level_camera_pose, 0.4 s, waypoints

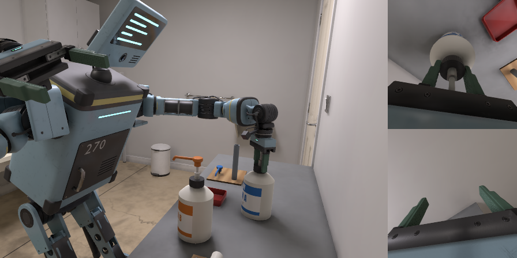R -175 14 402, 92 12 -38, -40 39 -83, 110. L 270 350 984, 1 100 0, -27 0 96, 47. Base. Camera 1329, 1 21 98, 100 -4 0
R456504350592512462460539417110 L567588496501600500473500596047 B500500500

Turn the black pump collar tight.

L567590496500600501500499600036
